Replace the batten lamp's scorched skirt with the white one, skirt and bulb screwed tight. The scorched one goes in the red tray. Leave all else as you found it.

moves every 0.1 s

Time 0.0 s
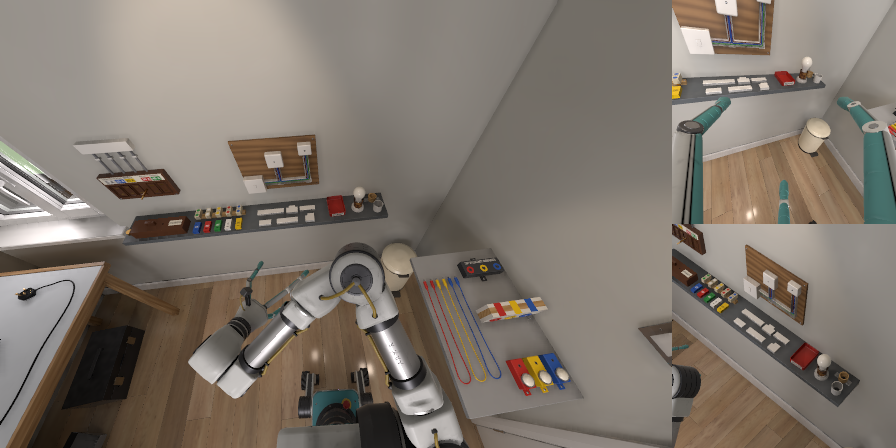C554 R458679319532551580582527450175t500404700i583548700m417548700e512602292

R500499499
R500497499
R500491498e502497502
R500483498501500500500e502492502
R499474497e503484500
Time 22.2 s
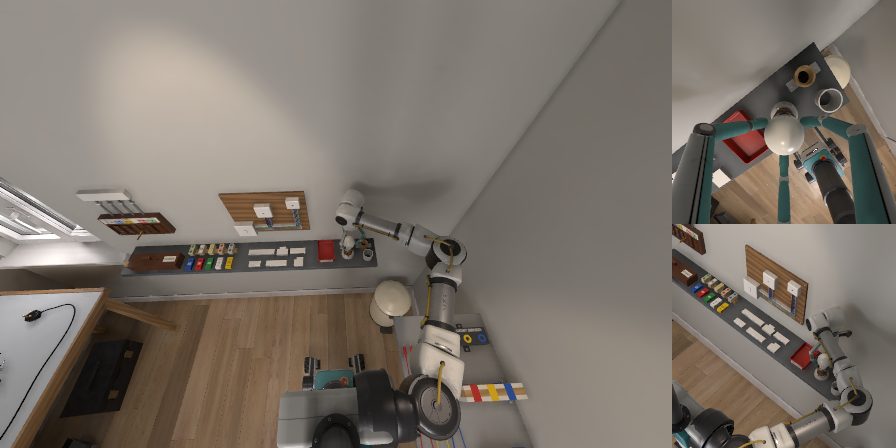C554 R516734390500600500543500410057t500465699i531517700m469518700e585655328

R499498499500527500500t500499500i501501500m499501500
R499499499500546499500t500498500i501501500m498501500e499498500
R499499499500560499500t500497500i502502500m497502500
R499499499500565500500
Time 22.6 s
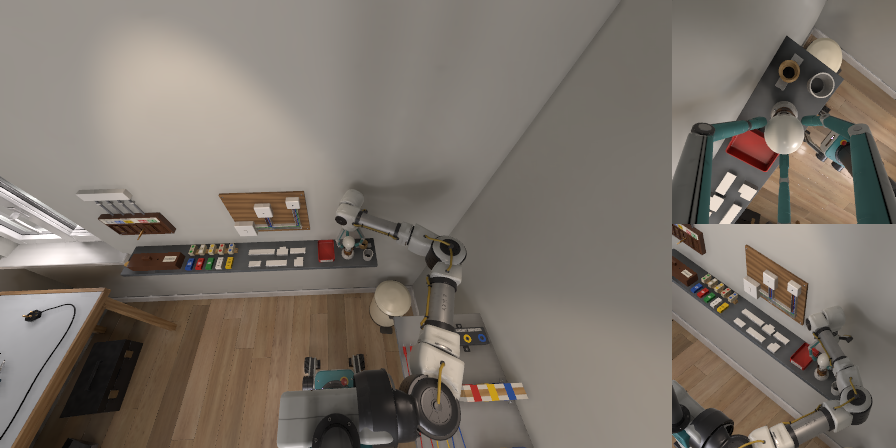C554 R516733390500600500511500401061t500464699i533518700m468519700e585655329

R500499499500567500500t500498500m498501500e502500499
R500499499500567500500
R500499499500568500500t500499501
R499498499500568500500t500499501e500500500
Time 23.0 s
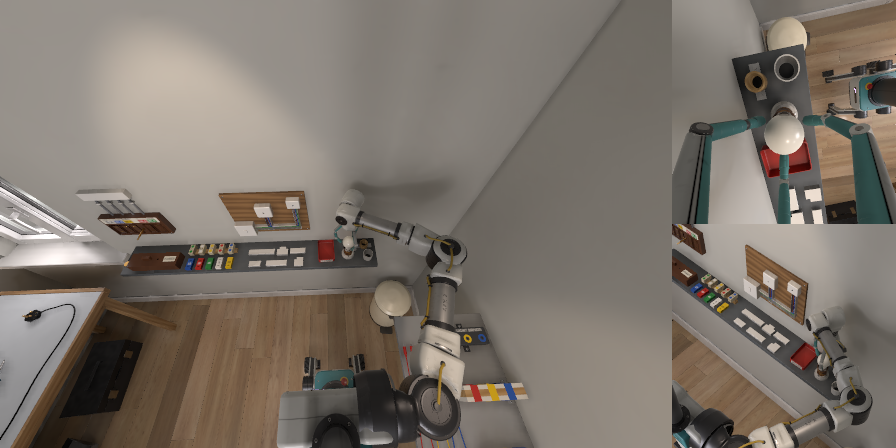C554 R517733390500600500431500428066t500461699i534519699m466520700e585654328

R499499498500568500500
R499499498500567500500e500498500
R499499499500567500500
R499499499500567500500
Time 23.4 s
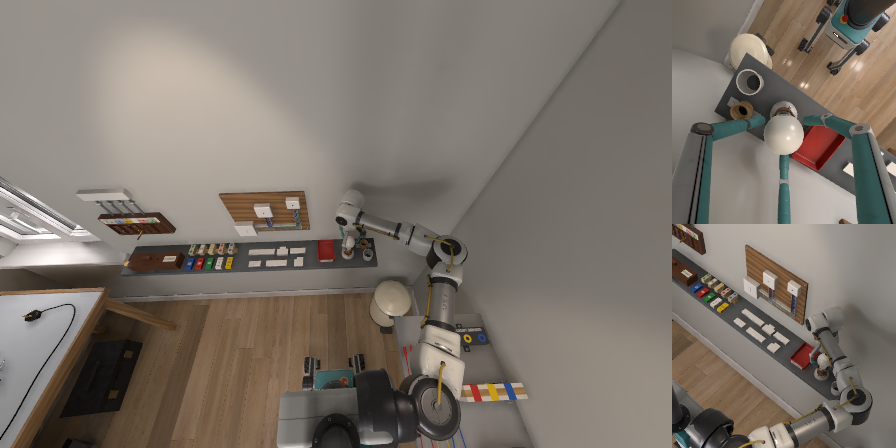C554 R517733390500600500401500489066t500460700i534520699m466520700e585654328

R499499499500568500500e498498501
R499499498500568500500
R499499499500568500500
R499499499500567500500e498499501
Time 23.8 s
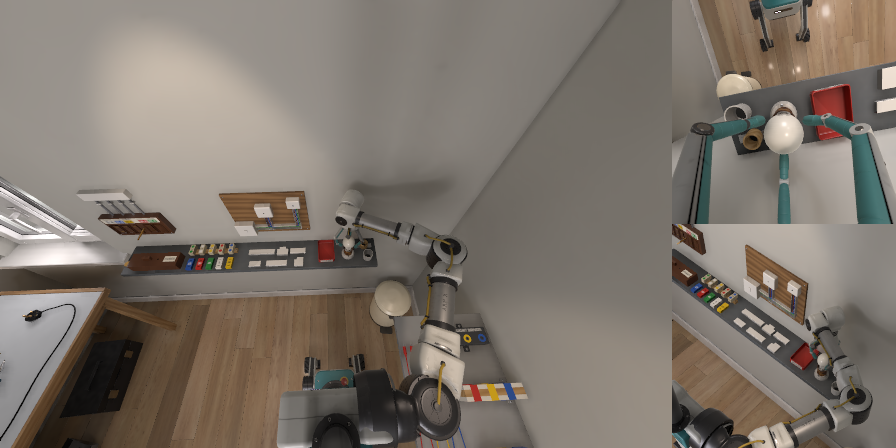C554 R517734390500600500428500570066t500460700i534520699m466520700e585654329

R499500499500567500500
R499499499500567500500
R499499498500568500500e500499500
R499499499500568500500
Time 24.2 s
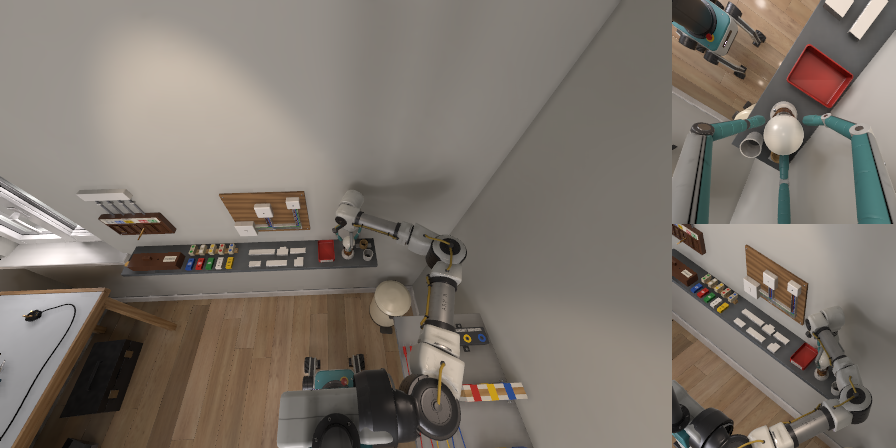C554 R517734390500600500499500600066t500460700i534520699m466520700e585654329

R499499499500568500500
R499498499500567500500e501497499
R499498499500567500500
R500498499501564500500
